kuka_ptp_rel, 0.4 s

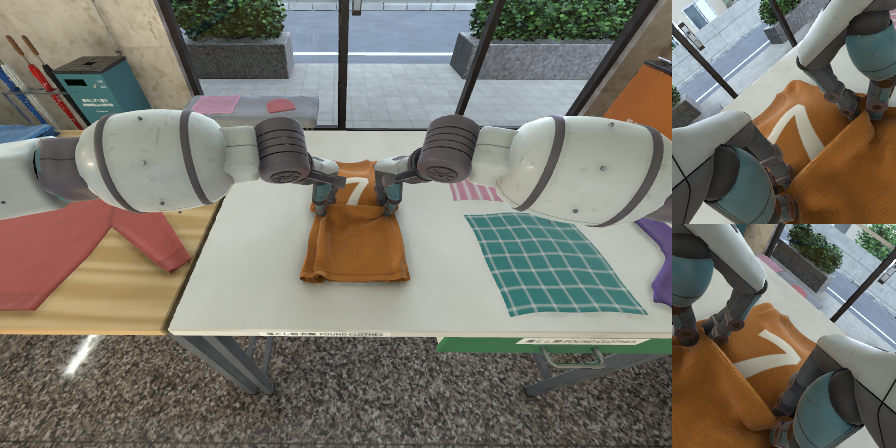R joints 113 53 -88 119 50 -64 57, 716 -122 823, 1 1 -100, 95 31 1, 2, tips 20 41 154, 30 62 155, 7 64 154. L joints 115 42 -91 118 47 -69 65, 712 31 823, 1 0 -100, -95 31 -1, 2, tips 22 -43 154, 34 -65 155, 7 -65 155. Torso joints 326. Base. Head 0 48. Camera 243 0 1274, 67 0 -74, 0 -100 0

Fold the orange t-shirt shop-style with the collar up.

R: PTP_REL {A1 1.47, A2 0.06, A3 1.31, A4 0.02, A5 2.43, A6 -1.34, A7 -1.20}
R: GRIP(0.0)
L: PTP_REL {A1 1.50, A2 -0.02, A3 1.49, A4 -0.30, A5 3.14, A6 -1.14, A7 -1.40}
L: GRIP(0.0)
L: SET_middle({middle_x 0.3, middle_y 1.1, middle_z -0.3})
